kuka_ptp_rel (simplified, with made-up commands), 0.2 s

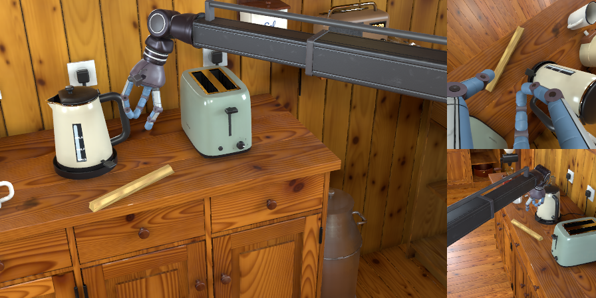R joints -82 276 274 18 -75 7, 122 1053 201, -27 29 -92, 33 92 20, 33, tips 0 -56 147, 7 4 147, -7 4 147. Torso joints 828. Camera -1017 245 857, 79 38 -48, 43 -90 -2

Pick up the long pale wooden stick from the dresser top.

GRIP(31.9)
SET_torso({t1 -20.0})
